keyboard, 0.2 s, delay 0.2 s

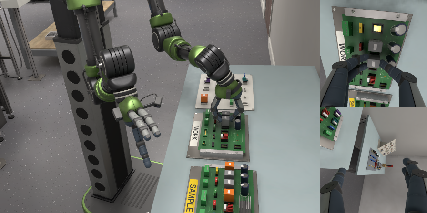R -68 529 636, 36 41 -84, 16 -91 -38, 126, tips 0 -75 146, 12 74 147, -12 74 147. L 177 724 1017, -6 100 0, 98 6 -18, 22, tips 0 20 144, 12 -19 146, -12 -19 146. Base. Camera 787, -4 54 84, 100 8 0

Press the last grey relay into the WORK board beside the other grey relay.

L> f1 x15
